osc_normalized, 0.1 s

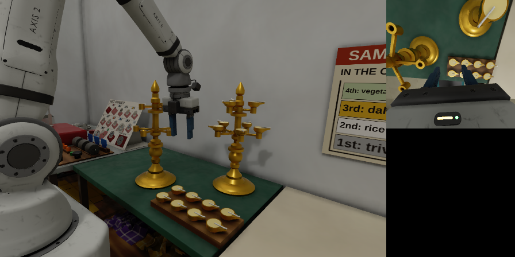R 482 -10 218, 12 2 -99, 10 -100 -1, 53. Camera -26 -438 369, 78 59 -20, 61 -79 3

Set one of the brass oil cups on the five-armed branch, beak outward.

[-0.016, -0.006, -0.065, 0.004, -0.010, 0.185, 0.04]
